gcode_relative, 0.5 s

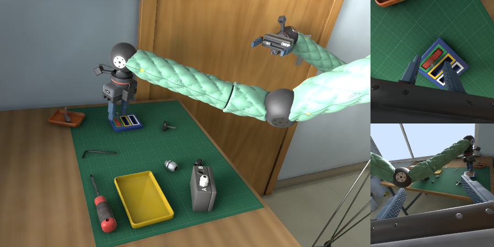R 634 -123 1049, 9 99 -7, 100 -9 -1, 110. L 955 353 826, 10 -1 -99, -6 -100 0, 45. Camera 339 1066 1372, 38 -77 -51, -85 -51 13

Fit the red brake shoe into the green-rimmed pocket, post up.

T2 G91 G1 X-4.3 Y0.6 Z80.3
